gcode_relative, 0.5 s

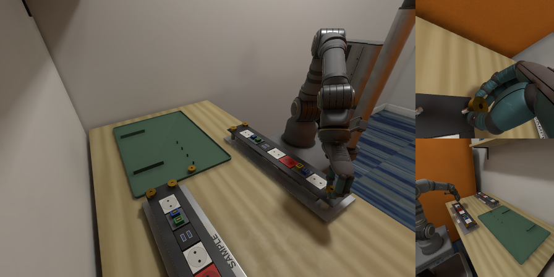R 380 316 84, -1 -1 -100, 62 78 -1, 18, tips 13 25 104, 18 55 105, 3 55 105. Base. Camera 795 451 453, -40 -73 -55, -87 50 -3

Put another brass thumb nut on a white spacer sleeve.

G91 G1 X-2.1 Y1.3 Z-8.8 A1.0 B-0.3 C0.0 S3.5
